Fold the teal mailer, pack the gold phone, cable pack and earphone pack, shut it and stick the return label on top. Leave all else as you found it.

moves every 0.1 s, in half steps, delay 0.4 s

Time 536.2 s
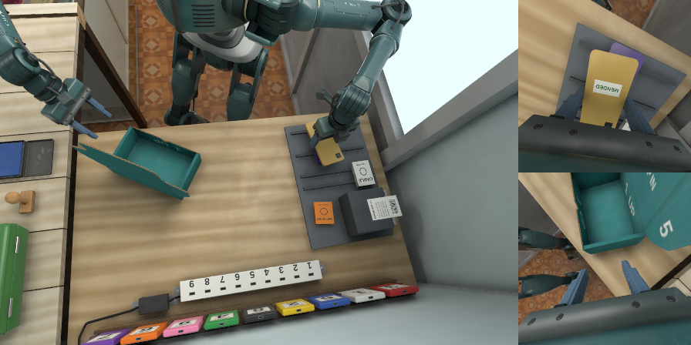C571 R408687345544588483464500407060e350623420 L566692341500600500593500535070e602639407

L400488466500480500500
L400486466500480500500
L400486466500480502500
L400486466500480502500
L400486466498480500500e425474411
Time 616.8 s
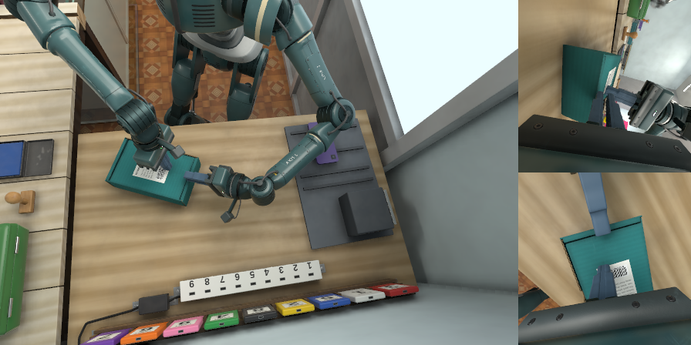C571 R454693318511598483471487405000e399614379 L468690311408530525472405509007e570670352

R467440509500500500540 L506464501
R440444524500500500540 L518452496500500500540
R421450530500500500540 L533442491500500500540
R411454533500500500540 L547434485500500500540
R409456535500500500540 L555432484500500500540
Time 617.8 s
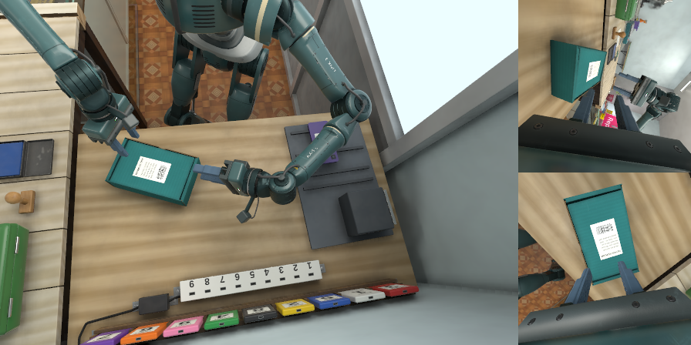C571 R431673327512598482471486405052e380603392 L479670308408531525471405509042e577660352

L500500500
hold
hold
R498502500
hold
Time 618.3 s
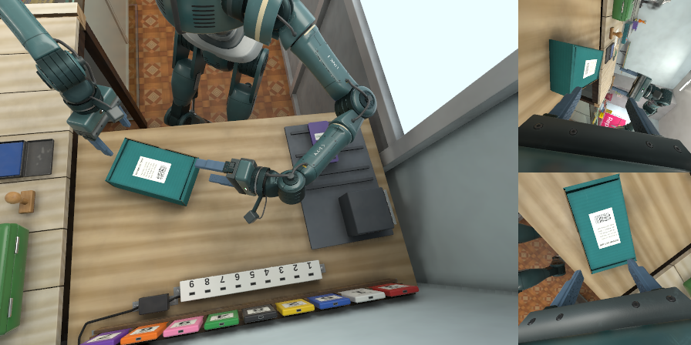C571 R427671328512598483471487405080e375602396 L482667308408531525470405509080e578657352

hold
hold
hold
hold
hold
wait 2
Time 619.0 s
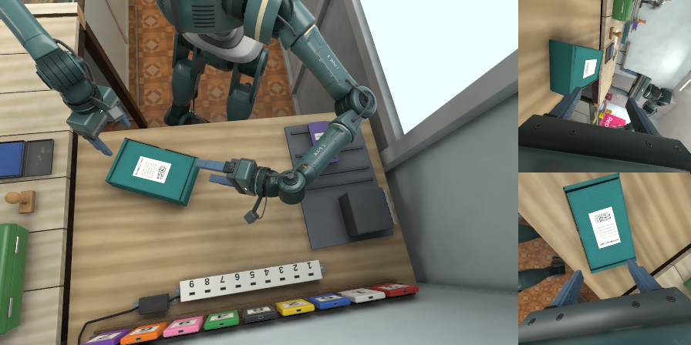C571 R427671328512598483471487405080e375602397 L482667308408531525470405509080e578657352

hold
hold
hold
hold
hold
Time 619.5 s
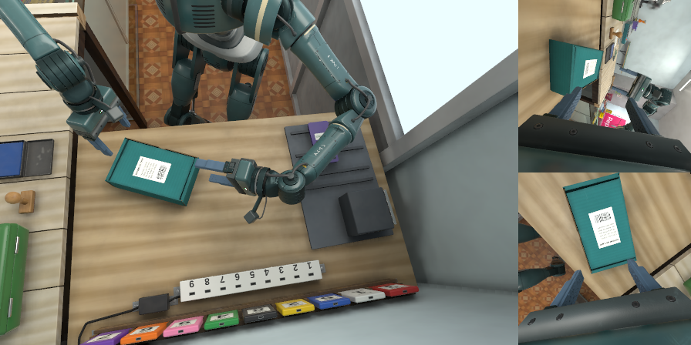C571 R427672328512598483471487405080e375602397 L482667308408531525470405509080e578657352

done
